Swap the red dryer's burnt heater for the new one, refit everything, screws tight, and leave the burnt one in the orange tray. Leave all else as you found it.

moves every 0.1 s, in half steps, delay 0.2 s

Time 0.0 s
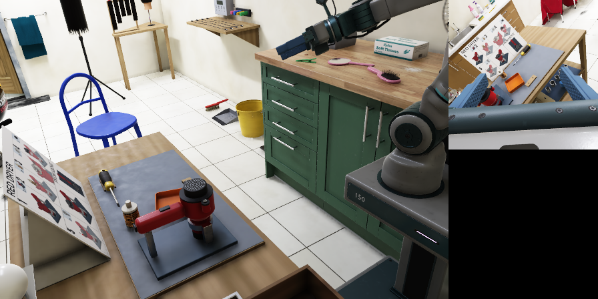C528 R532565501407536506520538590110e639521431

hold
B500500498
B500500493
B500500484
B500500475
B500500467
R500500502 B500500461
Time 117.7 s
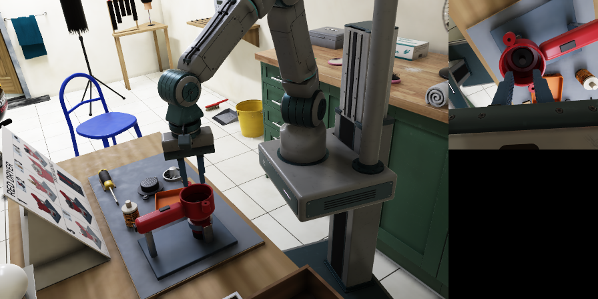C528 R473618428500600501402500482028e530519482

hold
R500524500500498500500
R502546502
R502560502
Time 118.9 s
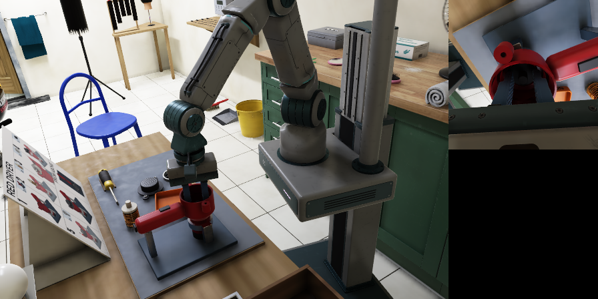C528 R473634428500600501402500481028e525523475

hold
hold
hold
hold
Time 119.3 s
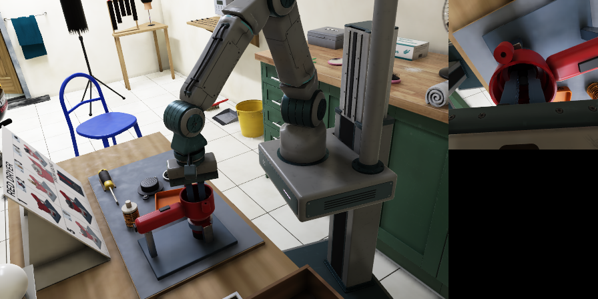C528 R473634428500600501402500481013e525523474

hold
R500474500
R500448500
R500430500
R500428502
R500424500
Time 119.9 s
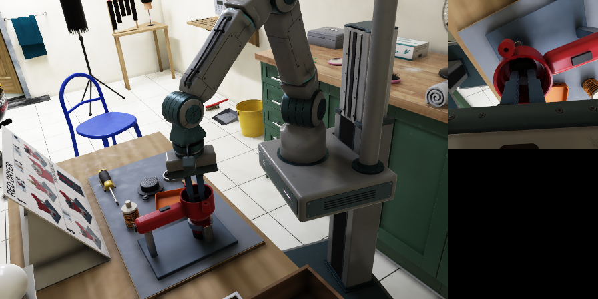C528 R473628428500600501402500481013e527522477

R500424500
R498424502
R495426507500502500500
R478438529500510500500
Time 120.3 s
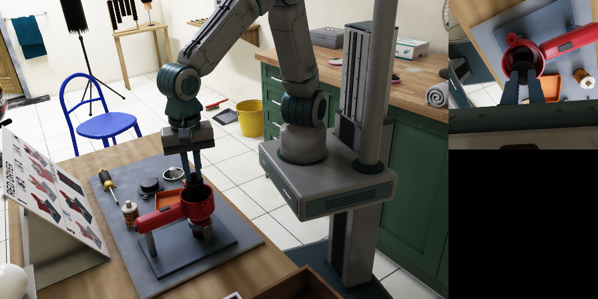C528 R473612428500600501402500481013e531519482

R462454554500518500500
R445476575500524500500
R437492586500528500500
R435508588500528500500
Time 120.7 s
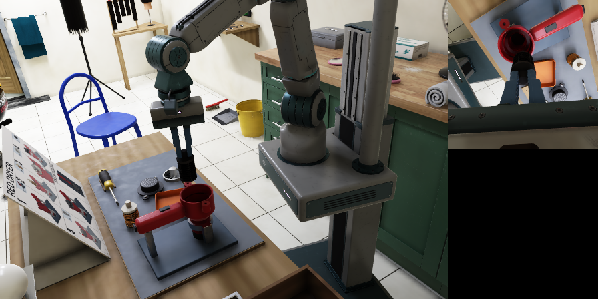C528 R467601436500600500401500489013e533517488

R438522584500526500500
R448546572500522500500
R459568556500518500500
R473584536500512500500
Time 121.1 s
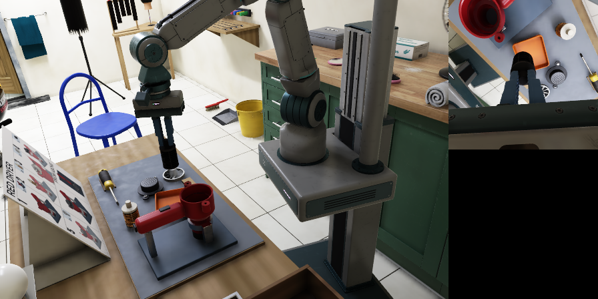C528 R454603453500600500400500509013e530517490

R487590518
R497592508
R500588502
R502570500
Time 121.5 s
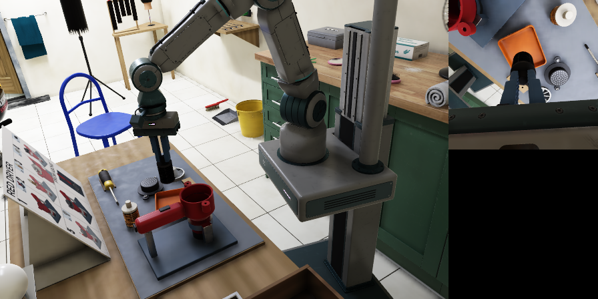C528 R449623460501600500401501516013e521521485

R502550500
R502526500
hold
hold
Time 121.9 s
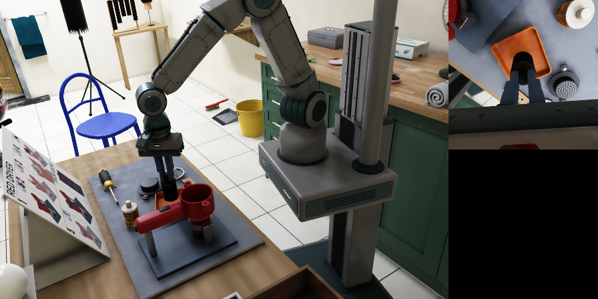C528 R449635460500600500401500516013e516524482

hold
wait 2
R498502500
R498508500
R500512500
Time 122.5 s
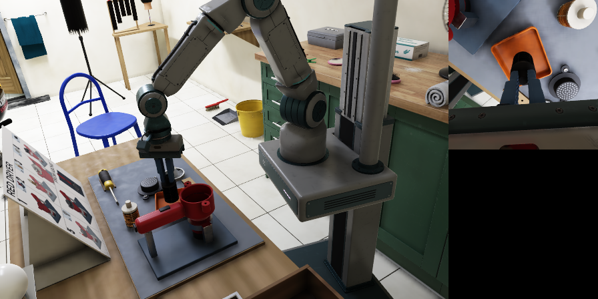C528 R449635460500600500401500516013e516524482

R500512500
R500510500500502502500
R500510500
R502510500
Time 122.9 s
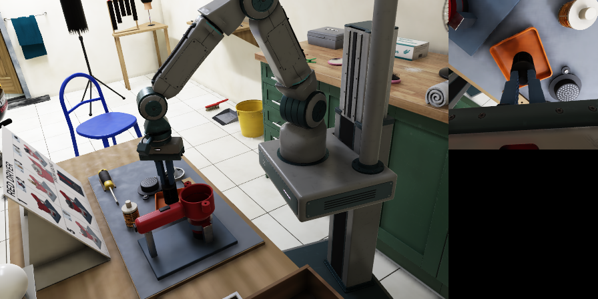C528 R449637460500600500401500516013e515524481

R502510500
R500510500
R500510500
R500510500
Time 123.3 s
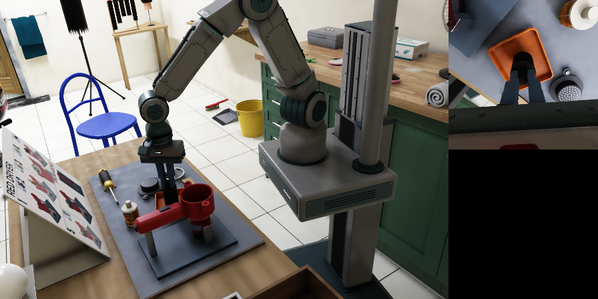C528 R449639460499600500401500517013e514525480

R500510500
R500510500
R500510500
R500500500
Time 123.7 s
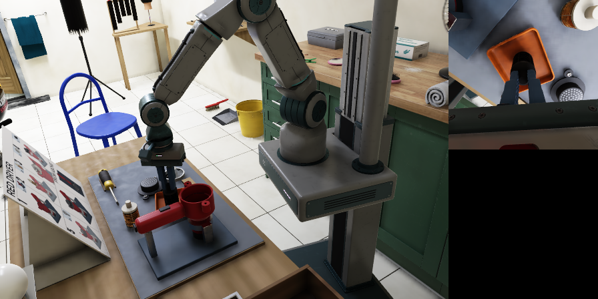C528 R449641460500600500401500517013e514526480

hold
hold
hold
hold
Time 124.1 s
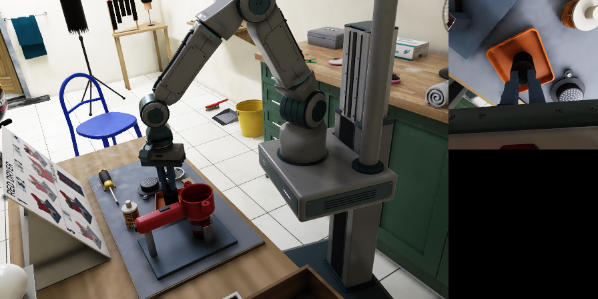C528 R449641460499600500401499517013e514526480

hold
R500500500500500500517
hold
hold
hold
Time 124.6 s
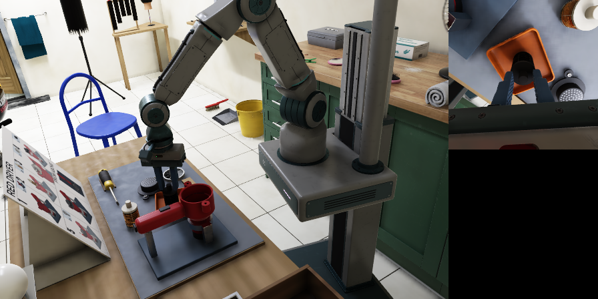C528 R449641460499600500401499517030e514526480

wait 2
R500476500
R496452497
R476442485500498500500
R452452473
R428474460502498498500
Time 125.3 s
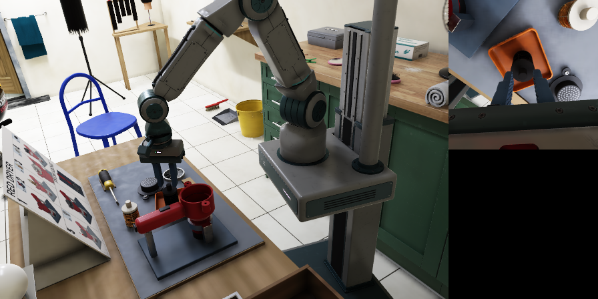C528 R449635459499600500401499517030e516524481

R417492452
R417500452
R427502456500498500500
R445500467
